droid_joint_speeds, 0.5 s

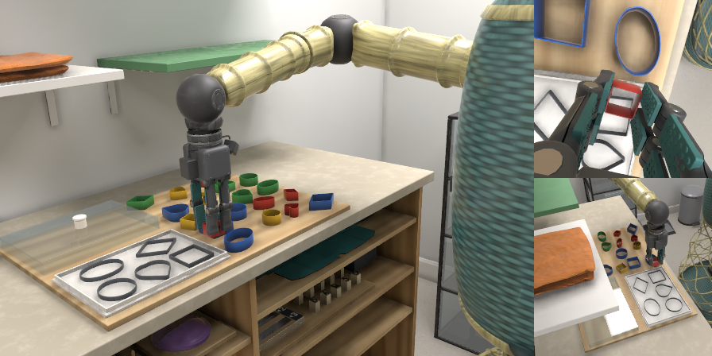R joints 99 23 81 110 -84 -82 18, 621 80 83, -1 -1 -100, -93 37 1, 30. Torso joints 562. Camera 46 834 469, 49 -82 -31, -86 -50 -4

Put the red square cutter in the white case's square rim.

[-0.03, -0.16, 0.02, -0.19, 0.00, -0.02, -0.28, 0.76, 0.001]
